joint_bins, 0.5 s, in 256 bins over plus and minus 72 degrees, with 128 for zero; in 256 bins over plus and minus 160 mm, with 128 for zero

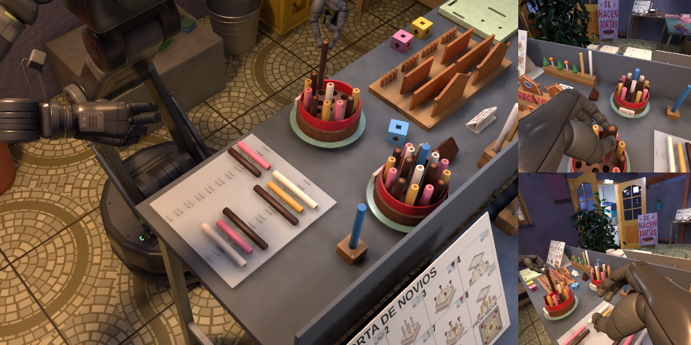R joints 24 64 -4 107 121 -63 5, 411 -247 1157, -15 78 -61, 88 39 28, 24, tips 15 27 124, 23 66 126, 7 66 125, -10 40 66, -21 39 60. L joints 68 71 -70 136 37 -70 119, 444 222 1072, 37 -49 -79, -81 -59 -2, 3, tips 17 -34 124, 16 -58 125, 7 -45 63, -10 -43 57, -21 -40 52. Torso joints 354. Base. Camera 1104 -602 1932, -45 42 -79, 68 73 0

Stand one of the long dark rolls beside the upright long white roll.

128 128 128 128 128 128 128 63 128 128 128 128 128 128 128 128 128 128 128 128 128 128 128 118 126 116 124 106 137 138 0 128 128 128 128 128 128 128 128 128 128 128 128 128 128 128 128 128 128 128
